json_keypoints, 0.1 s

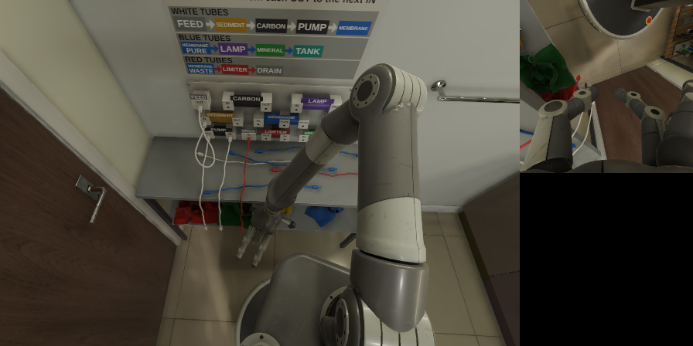R 265 297 831, -27 19 -94, -96 -4 27, 26, tips 0 -26 176, 30 124 157, 0 24 178, -30 125 157. Base. Head 22 60. Camera 2 181 1781, 47 19 -86, 37 -93 0
{"arm": {"points": [297.4, 274.4, 944.1, 287.2, 297.8, 824.7, 242.9, 296.2, 837.0], "thumb": [0.0, -25.5, 175.6], "index": [30.3, 124.2, 157.2], "middle": [0.0, 23.7, 178.1], "ring": [-30.3, 124.7, 156.8]}, "base": [0.0, 0.0, 0.000], "head": [0.382, 1.043]}

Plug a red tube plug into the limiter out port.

{"arm": {"points": [291.4, 260.5, 922.1, 284.6, 293.9, 804.8, 240.3, 295.6, 816.9], "thumb": [0.0, -25.3, 175.5], "index": [30.3, 124.2, 157.9], "middle": [0.0, 23.8, 178.0]}}
